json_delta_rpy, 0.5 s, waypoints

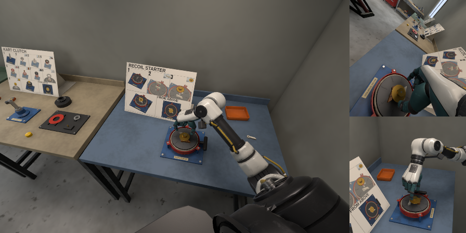R 444 -299 114, 0 0 -100, 74 67 0, 40, tips 15 9 124, 15 84 126, 6 44 75, -10 40 66, -21 39 60. Base. Camera 62 -43 690, 61 -33 -72, -47 -88 0

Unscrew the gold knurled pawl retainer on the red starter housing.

{"arm": {"position": {"x": -2.1, "y": -2.4, "z": -37.9}, "thumb": {"thumb_x": 0.1, "thumb_y": 0.0, "thumb_z": 0.0}, "index": {"index_x": -0.1, "index_y": 0.2, "index_z": 0.0}, "middle": {"middle_x": 0.0, "middle_y": -0.7, "middle_z": 0.1}, "ring": {"ring_x": 0.1, "ring_y": 0.1, "ring_z": 0.5}, "little": {"little_x": 0.3, "little_y": 0.0, "little_z": 0.0}}, "base": {"forward": 0.0, "left": -0.1, "turn_left": 0.0}}
